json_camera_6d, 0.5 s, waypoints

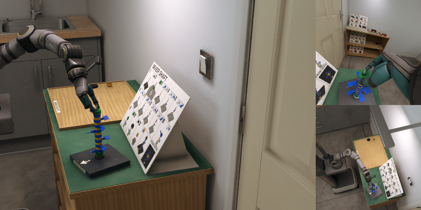R -209 12 1422, 49 83 26, -13 37 -92, 17, tips 13 16 105, 13 56 106, 6 37 57. Base. Camera 760, 0 -93 -38
{"arm": {"position": [-0.209, 0.012, 1.422], "rotation": [0.859, -0.421, -0.290, -0.130, 0.369, -0.920], "gripper": 0.017, "thumb": [0.013, 0.016, 0.105], "index": [0.013, 0.056, 0.106], "middle": [0.006, 0.037, 0.057]}, "base": [0.000, 0.000, 0.000]}

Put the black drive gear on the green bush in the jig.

{"arm": {"position": [-0.266, -0.028, 1.462], "rotation": [0.864, -0.480, -0.154, 0.042, 0.374, -0.926], "gripper": 0.051, "thumb": [0.013, -0.005, 0.105], "index": [0.012, 0.082, 0.105], "middle": [0.005, 0.036, 0.062]}, "base": [0.000, 0.000, 0.000]}
